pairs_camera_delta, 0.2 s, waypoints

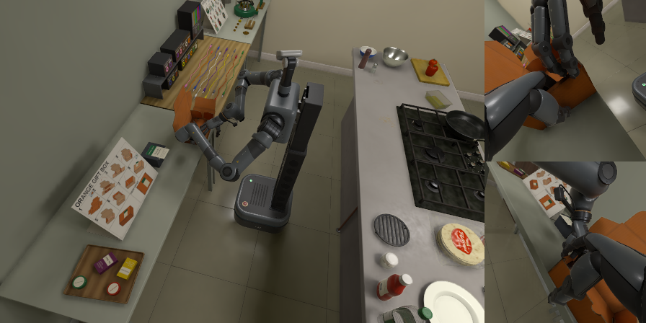R -203 -161 1677, -31 66 68, -87 9 -48, 84, tips 17 -3 123, 28 96 125, 6 99 124, -17 97 121. L -306 -119 1707, -6 56 82, -19 80 -56, 4, tips 17 -44 121, 25 -64 124, 6 -65 122, -14 -65 120. Base. Camera 2161, 7 -62 -78

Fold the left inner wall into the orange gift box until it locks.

R: position x=-2 y=+6 z=+10 rotation rx=+0.7 ry=+2.2 rz=-1.5 grip=-3 thumb thumb_x=+0 thumb_y=+0 thumb_z=+0 index index_x=+0 index_y=+1 index_z=+0 middle middle_x=+0 middle_y=-7 middle_z=+3 ring ring_x=+0 ring_y=+0 ring_z=+0 | L: position x=+0 y=-2 z=-3 rotation rx=-0.6 ry=+0.1 rz=+0.0 grip=+5 thumb thumb_x=+0 thumb_y=+0 thumb_z=-1 index index_x=+0 index_y=-3 index_z=+0 middle middle_x=+0 middle_y=-3 middle_z=+0 ring ring_x=+0 ring_y=-3 ring_z=+0 | base forward=+0 left=+0 turn_left=+0.0
